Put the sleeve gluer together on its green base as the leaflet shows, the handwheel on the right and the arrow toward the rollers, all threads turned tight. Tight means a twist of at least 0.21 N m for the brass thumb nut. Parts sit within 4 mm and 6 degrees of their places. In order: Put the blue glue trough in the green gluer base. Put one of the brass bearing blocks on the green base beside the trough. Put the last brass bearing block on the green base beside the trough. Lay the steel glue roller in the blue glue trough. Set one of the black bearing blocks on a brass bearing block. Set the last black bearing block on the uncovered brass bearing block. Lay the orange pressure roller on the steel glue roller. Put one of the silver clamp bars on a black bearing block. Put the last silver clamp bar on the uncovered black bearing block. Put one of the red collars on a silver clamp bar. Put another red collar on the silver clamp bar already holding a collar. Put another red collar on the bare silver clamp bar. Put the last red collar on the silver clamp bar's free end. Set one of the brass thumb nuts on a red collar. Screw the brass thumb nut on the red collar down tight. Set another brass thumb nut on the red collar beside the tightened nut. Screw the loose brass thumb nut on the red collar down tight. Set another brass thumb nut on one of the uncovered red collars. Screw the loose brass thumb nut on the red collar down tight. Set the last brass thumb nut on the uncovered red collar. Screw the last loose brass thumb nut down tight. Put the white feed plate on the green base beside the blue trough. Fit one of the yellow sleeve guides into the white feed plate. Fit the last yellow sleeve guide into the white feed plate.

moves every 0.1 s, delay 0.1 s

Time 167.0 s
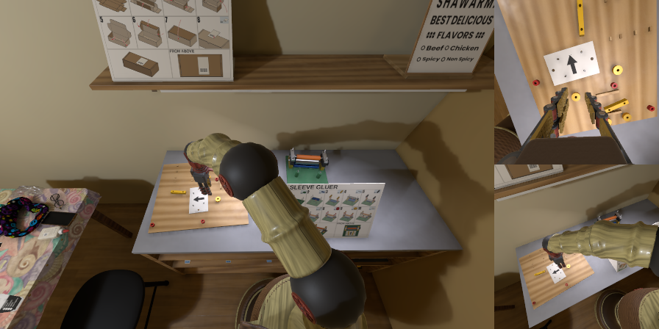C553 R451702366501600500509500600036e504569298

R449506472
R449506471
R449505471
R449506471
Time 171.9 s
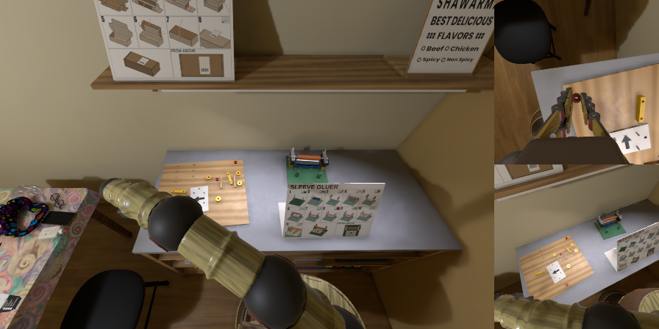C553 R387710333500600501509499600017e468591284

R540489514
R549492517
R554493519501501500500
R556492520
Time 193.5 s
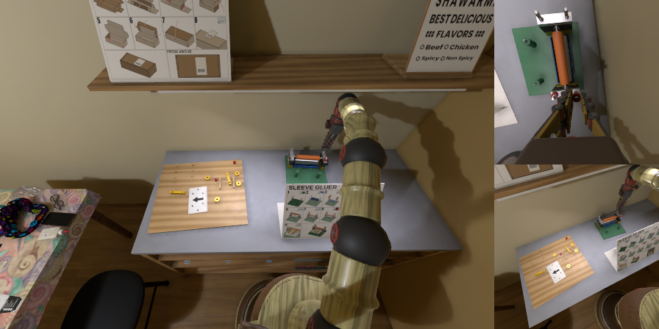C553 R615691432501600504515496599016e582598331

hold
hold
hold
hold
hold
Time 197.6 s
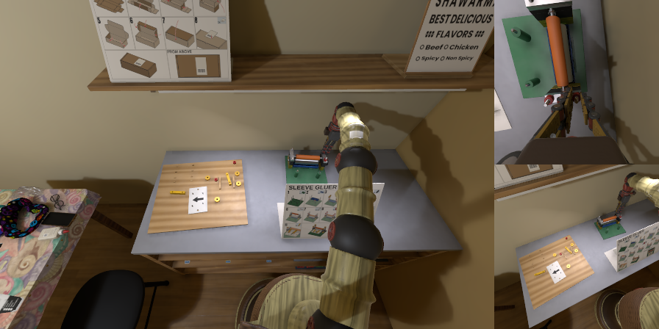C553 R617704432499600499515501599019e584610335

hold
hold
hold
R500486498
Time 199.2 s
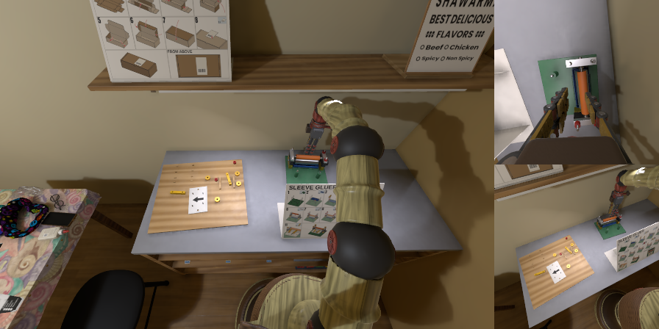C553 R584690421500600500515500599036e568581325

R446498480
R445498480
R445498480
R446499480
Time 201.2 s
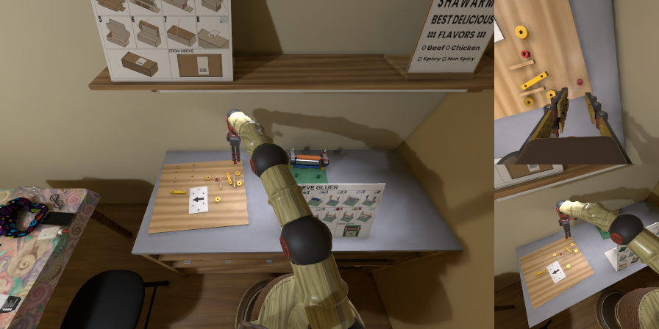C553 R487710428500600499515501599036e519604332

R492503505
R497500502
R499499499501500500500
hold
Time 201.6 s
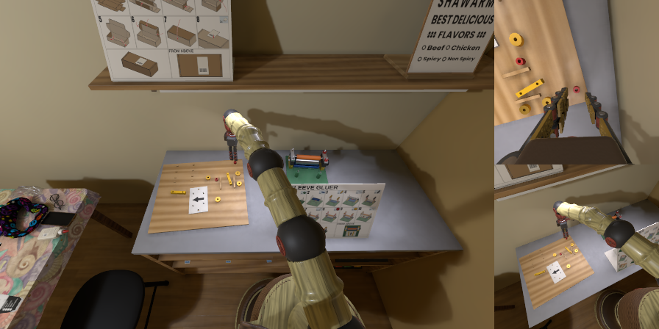C553 R484712431500600499515501599036e517612334

hold
hold
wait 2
R501508497
R501520497
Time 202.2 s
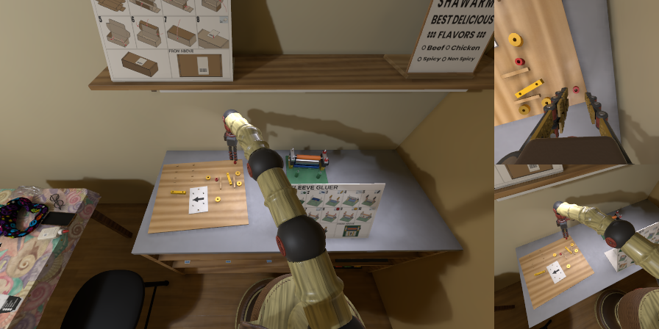C553 R484712431500600500515500599036e517612334

R501528497
R500527498
R501520498
R501513497
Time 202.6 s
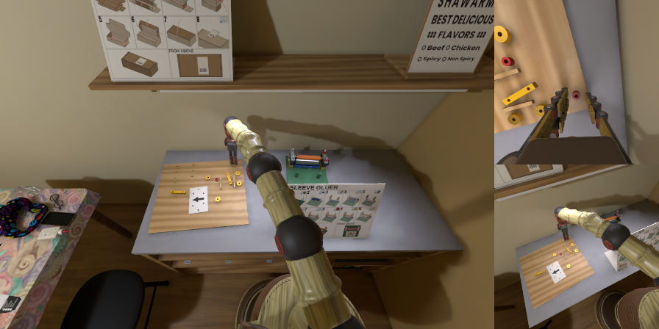C553 R484723430500600499515500599036e516618335

R501504498
hold
hold
R501498498501500500464
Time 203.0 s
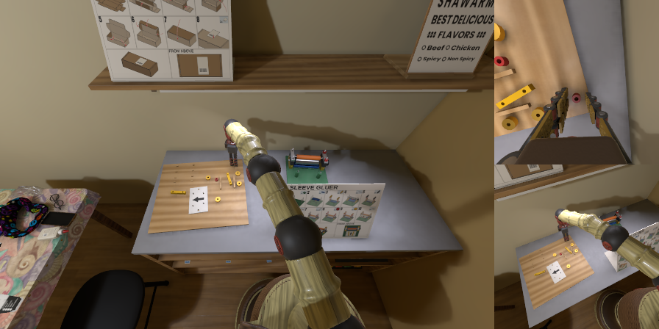C553 R484726430500600500515500599036e516621335

hold
hold
hold
hold
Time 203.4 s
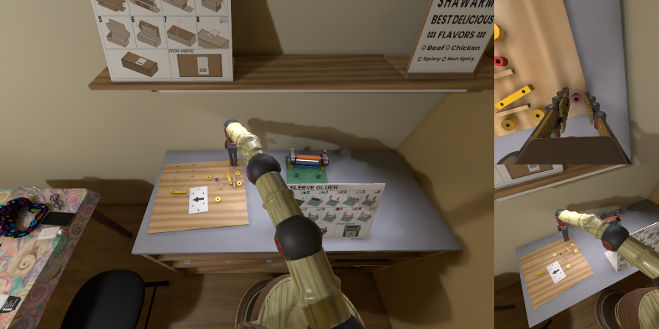C553 R484726431500600501515499599028e516620335

hold
hold
hold
hold
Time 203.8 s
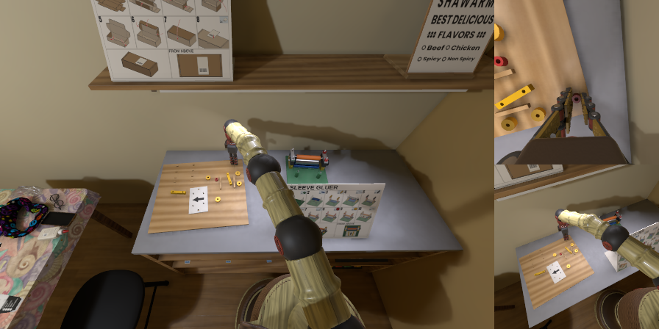C553 R484726431500600500515499599017e516620335

hold
R501485497
R501472497
R501460498
R504459497
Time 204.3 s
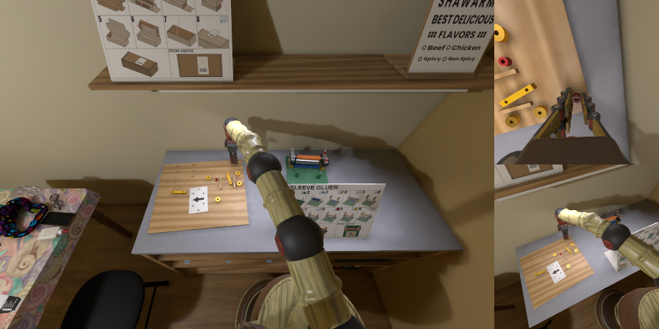C553 R484721430500600501515499599017e516616334

R511462498
R520467496
R531475495500499500500
R540477494501499500500
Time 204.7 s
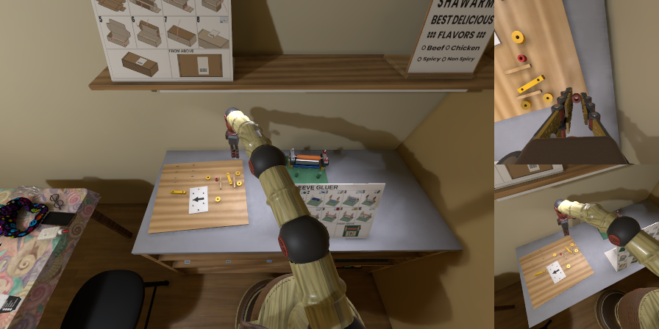C553 R487707430500600501515499599017e519605333

R548479493
R553477492501499500500
R555478492
R556480492
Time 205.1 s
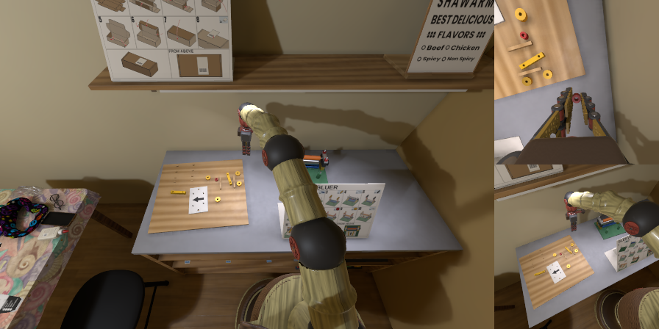C553 R505699428500600502514498599017e528591329

R556484493500499499500
R557486493501499499500
R557489492501499499500
R557490492501499499500
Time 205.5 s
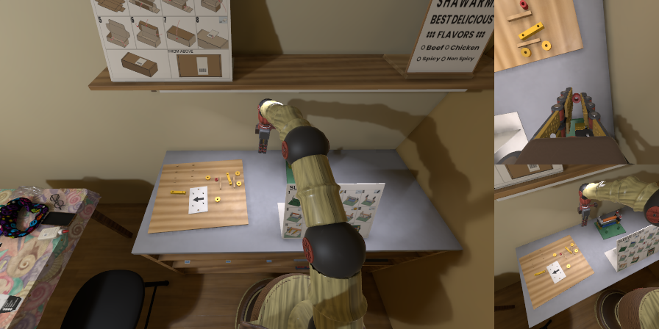C553 R527692426500600503512497599017e540582325

R555493492
R552496493501499500500
R546498494
R540498494
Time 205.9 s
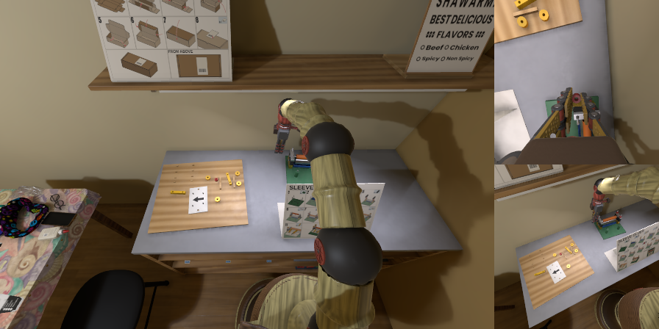C553 R549690423500600504511496599017e550577323

R533498495500499499500
R527498495
R519498497
R513498497
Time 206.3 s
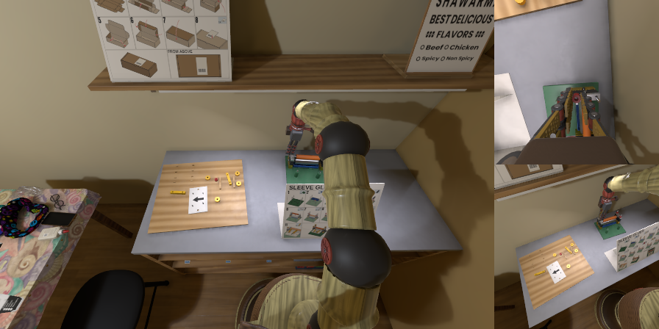C553 R563690422500600505510495599017e556576321

R507498498
R503498498
hold
R500498498501500500500
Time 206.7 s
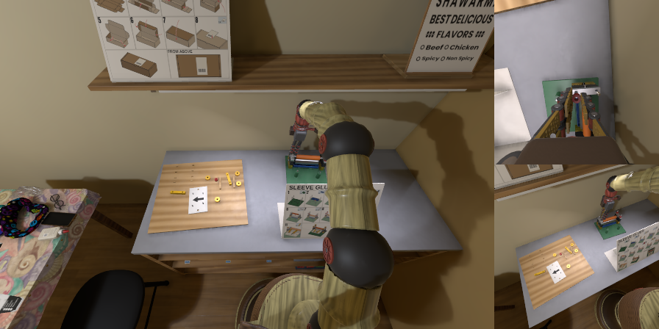C553 R566690421500600505510495599017e558576321

hold
hold
R501498499
hold
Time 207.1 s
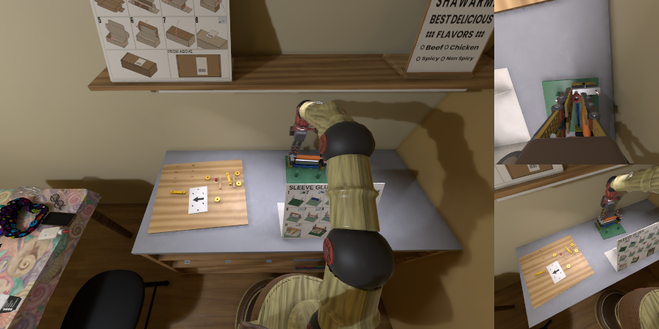C553 R566690421500600505510495599017e558575321

hold
R502498499
hold
R501498499
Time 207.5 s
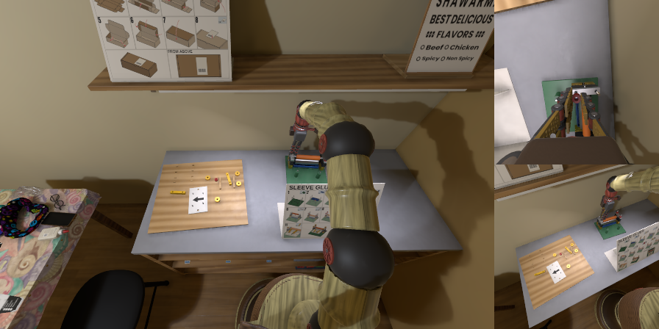C553 R567690421500600505510495599017e558575321

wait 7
R501498498
hold
hold
hold
hold
hold
hold
R505502498
R508507498
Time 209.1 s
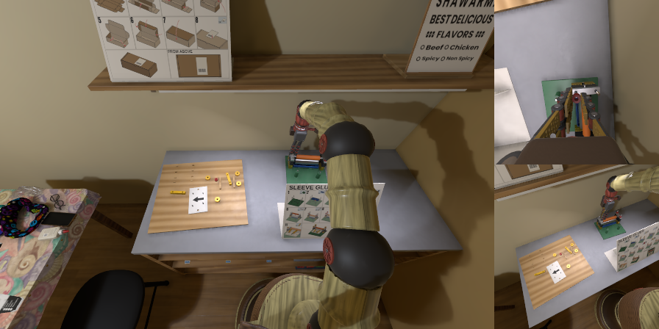C553 R567690421500600505510495599017e558575321

R507509498
R504508498
R501507498
R500507498
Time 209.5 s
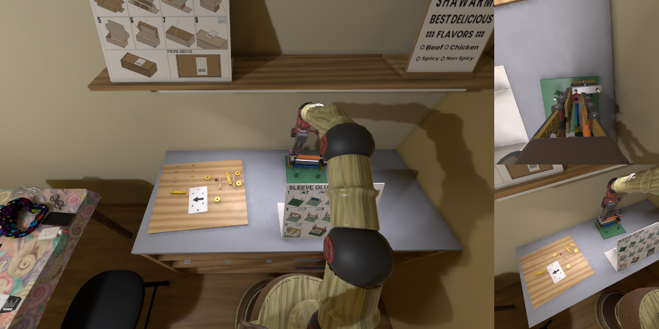C553 R569694421500600505510495599017e559577322

R500506499
R501505499
hold
hold
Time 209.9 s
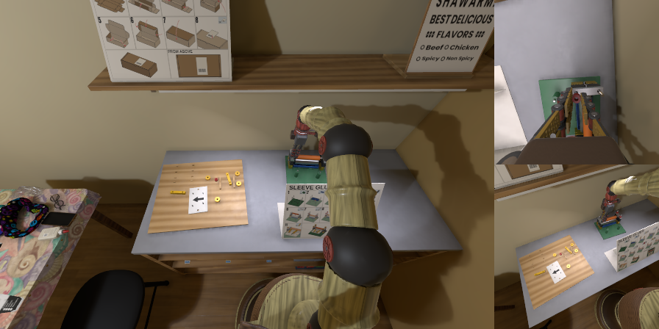C553 R569697421500600505510495599017e559579323

hold
hold
R500502497
R500506496
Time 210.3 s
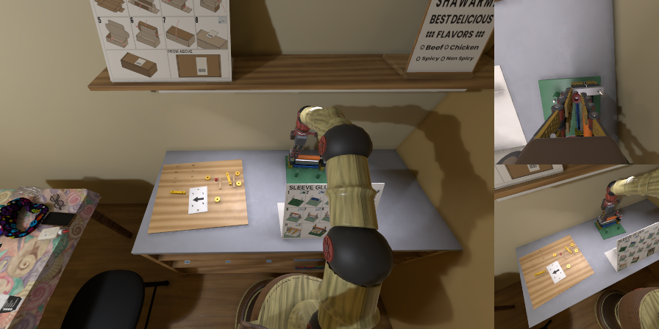C553 R569697421500600505510495599017e559579323

R500508496
R500509496499500500500
R501509497496500500500
R501508499494500500500
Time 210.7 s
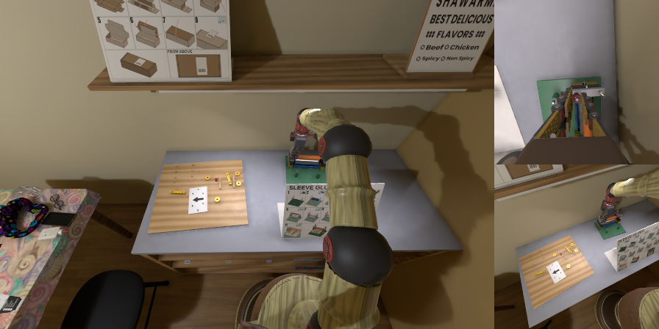C553 R569700421500600506510494599017e559580323

R500508499495500501500
R500506499
R501502498
hold
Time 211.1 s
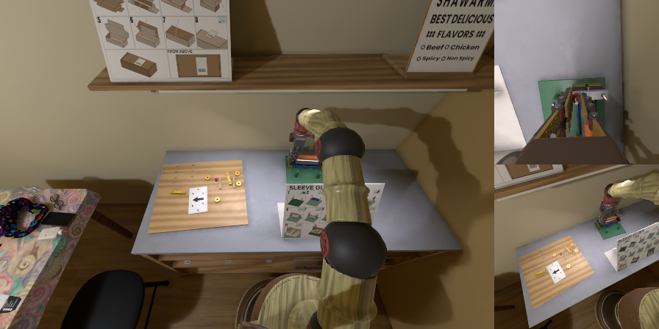C553 R569703421500600500510500600017e560585326

hold
R501500498500500500511
hold
hold
hold
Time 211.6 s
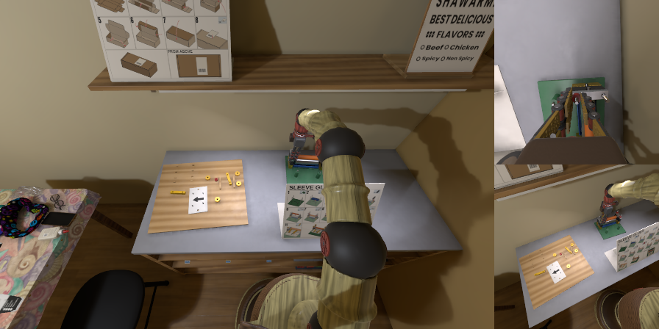C553 R569703421500600501510500600017e560585327

hold
hold
hold
hold
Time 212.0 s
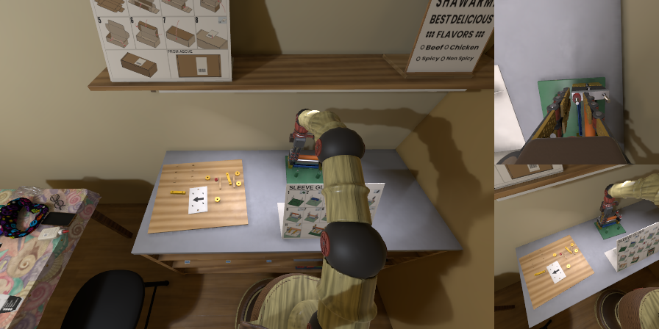C553 R569704421500600500510500600028e560585327

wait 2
R500486499
R500474498
R499464498
R496467496500500500508
R486475495
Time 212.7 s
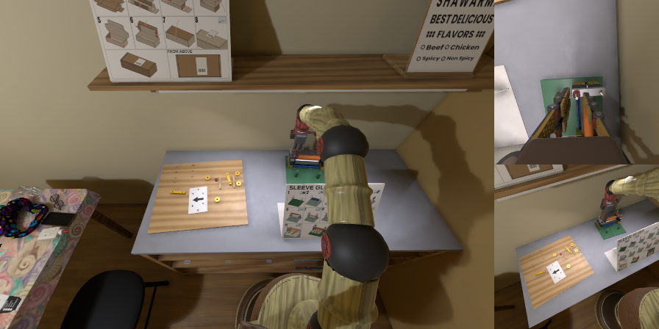C553 R569696421500600501510499600028e559580324

R475485493
R462493490499501500500
R453495489500502500500
R447496487
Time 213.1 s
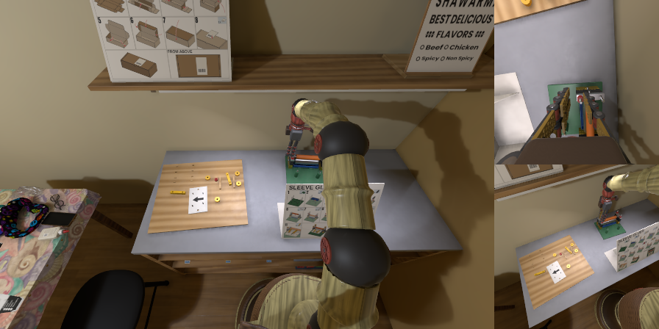C553 R559689419500600500510500600031e554575321

R444496487500502501500
R443496486
R443497487500501501500
R444496487500501501500
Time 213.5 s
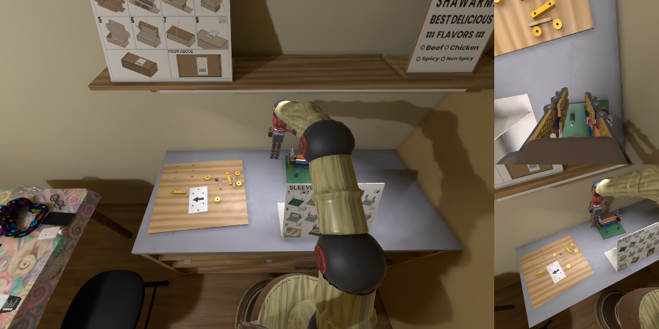C553 R537688415500600500513500599036e544572318

R443497486500502501500
R443496486
R443496486500501500500
R443495486499502500500
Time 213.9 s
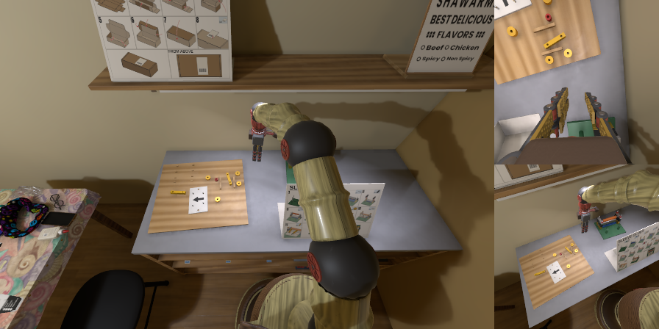C553 R513688410500600501515499599036e533571315

R443495487
R443496487500501501500
R444497486500501501500
R445496486500502501500
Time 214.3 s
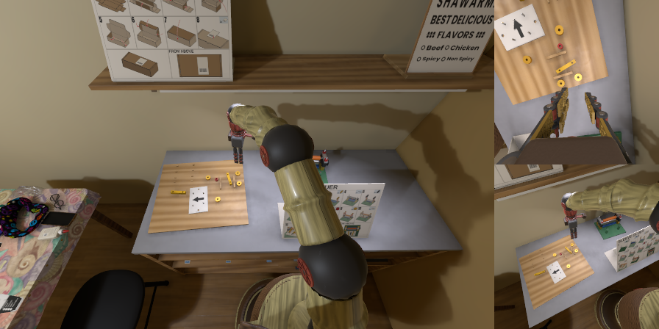C553 R490687405501600500517500599036e522572314

R446497487
R450502488500501501500
R457509489500501501500
R469521492500502501500
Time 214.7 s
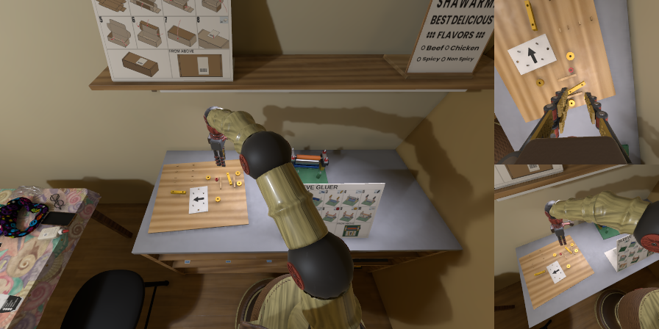C553 R468687401501600500519500598036e512575312

R480532495
R491538497500501501500
R497538498500501501500
R501532498
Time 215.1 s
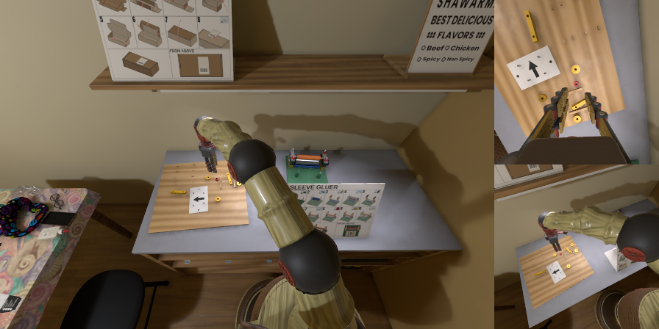C553 R458699399501600500521500598036e506583315

R501525498
R501516499
R501511499501501500500
R501505499
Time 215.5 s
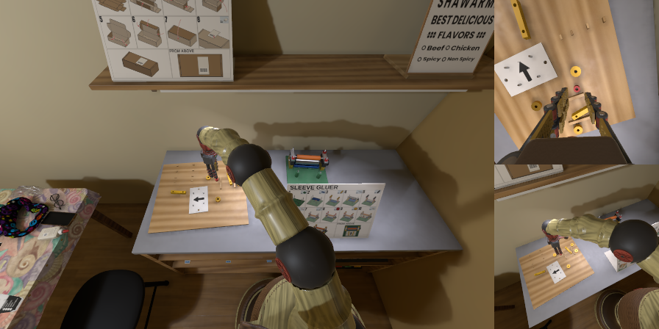C553 R458710398500600500521500598036e504589317

hold
hold
hold
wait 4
R501508499
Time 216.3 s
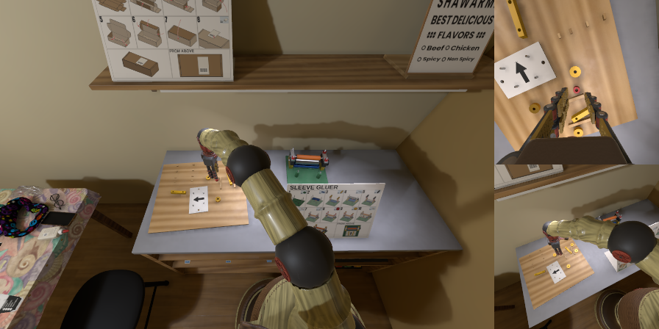C553 R458712398500600500522500597036e504590317

R501519499
R501527499
R500525499
R501519499
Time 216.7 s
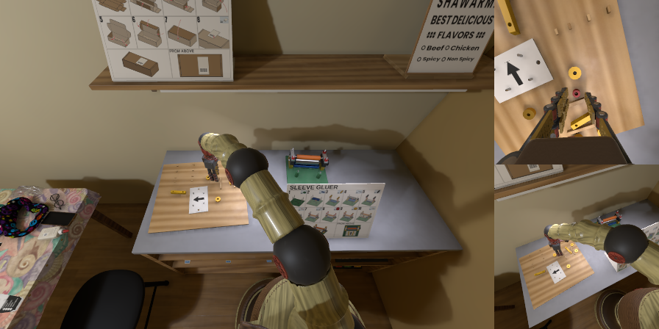C553 R458721399500600500522500597036e503594319

R501512498
R501504499
hold
hold
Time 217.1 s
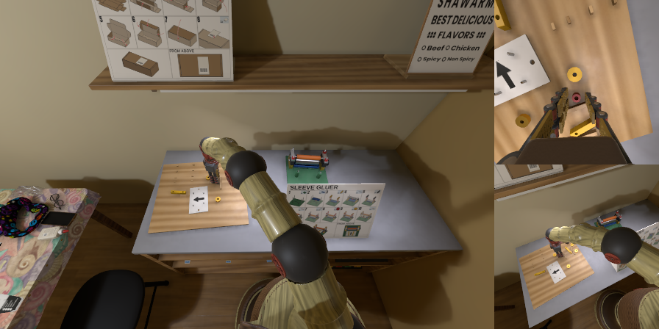C553 R458726398500600500522500597036e502598320

R501497499500500500464
hold
hold
R501498498
hold
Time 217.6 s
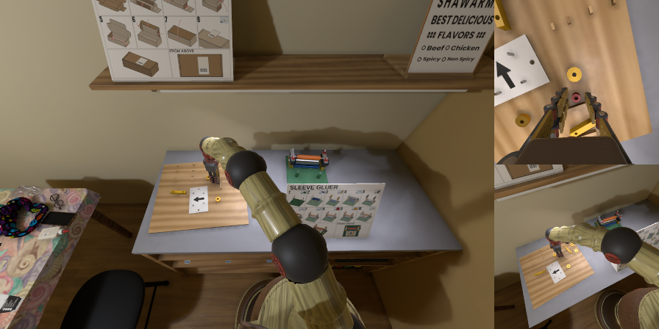C553 R458726399500600500522500597036e502598320

hold
hold
hold
hold
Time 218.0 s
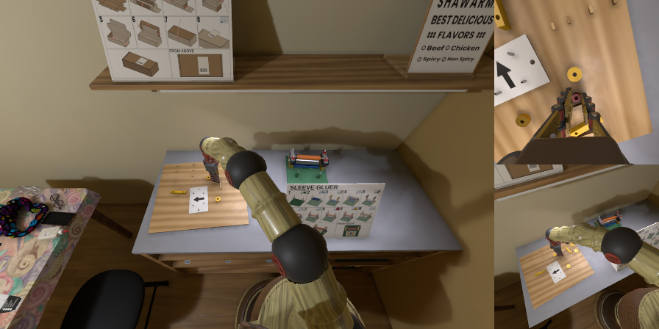C553 R458726398500600500522500597017e502598320

hold
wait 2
R500486499
R501473498
R501461499
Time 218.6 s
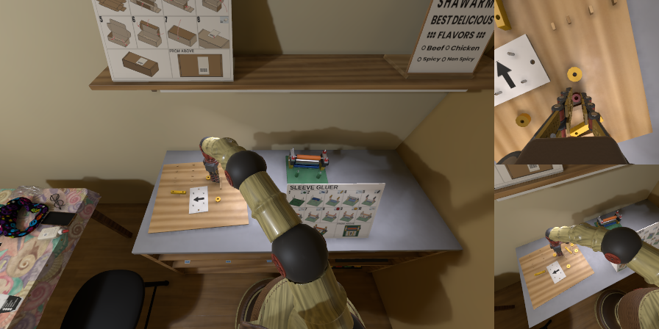C553 R458725398500600500522500597016e502598320

R504460498
R509463503
R517470508
R527480514
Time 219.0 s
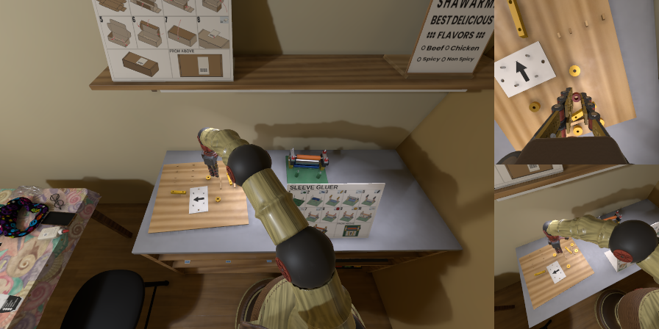C553 R459710399500600501522499597016e505588317

R535486519500501500500
R543487523501501500500
R548485525
R550484526
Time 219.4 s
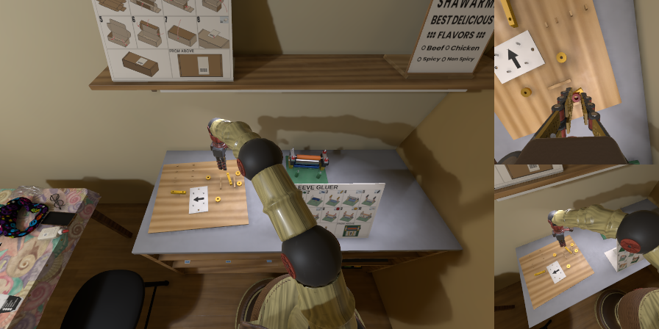C553 R472704407500600500523500597016e512586319

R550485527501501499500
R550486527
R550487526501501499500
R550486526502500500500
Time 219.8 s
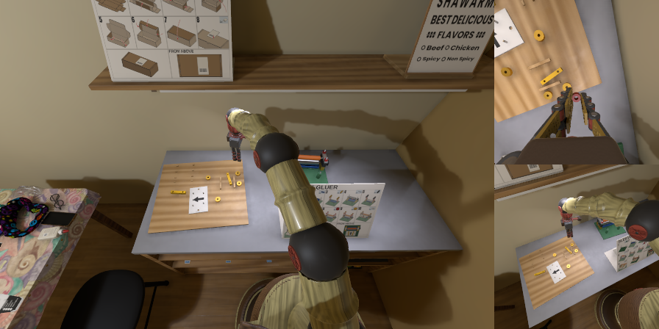C553 R492698418500600501524499597016e522586324

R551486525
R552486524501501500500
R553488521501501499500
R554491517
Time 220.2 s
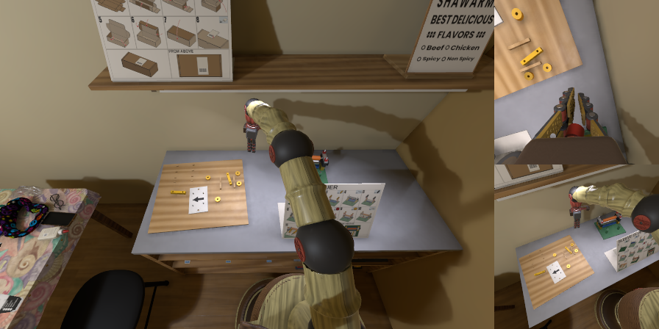C553 R512693429500600502524498597000e532588328

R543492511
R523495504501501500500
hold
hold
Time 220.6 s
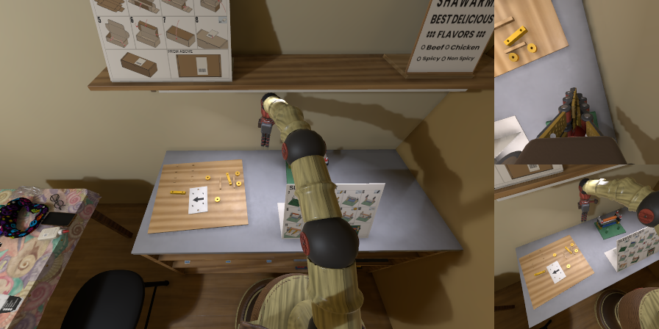C553 R529691434500600503525497597000e539590330

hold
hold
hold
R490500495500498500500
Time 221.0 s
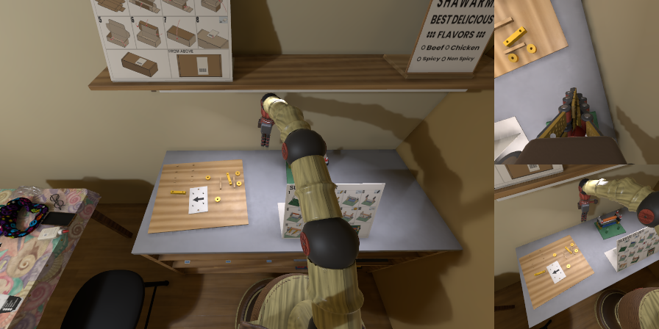C553 R529691434500600503526497597000e540589330

R478503492500496499500
R468505490500495499500
R466506490500494498500
R465506489500494499500
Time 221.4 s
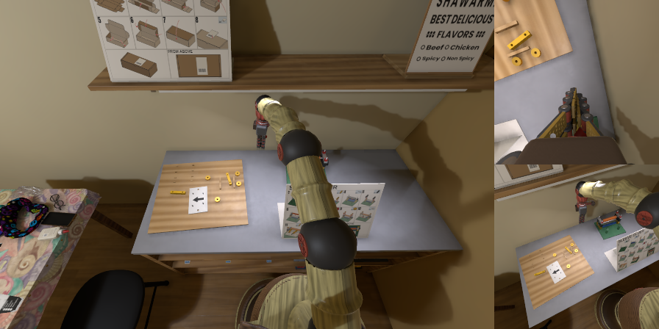C553 R521693432501600503521497598000e535589330

R465506489500494499500
R472504491500495499500
hold
R498499498
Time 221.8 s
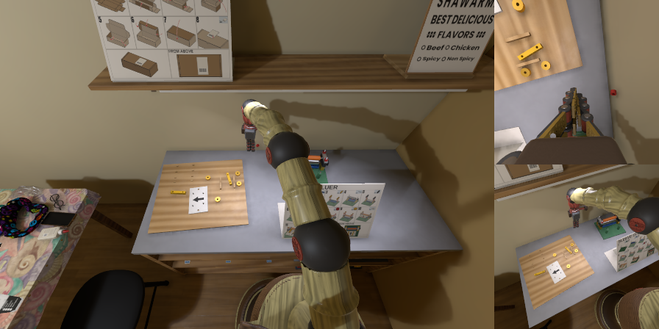C553 R507696429503600503513497599000e528590329

hold
hold
hold
hold
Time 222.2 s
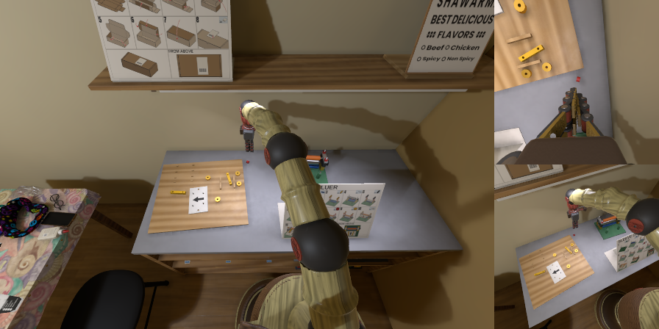C553 R507696429503600503512497599000e528591329

hold
hold
hold
hold
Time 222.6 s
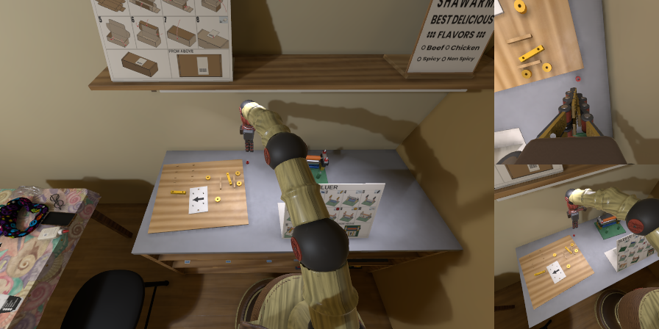C553 R507696429503600503512497599000e528591329

R499507500500500501536
R497517501499500501500
R495526502498500501500
R494526504499500502500
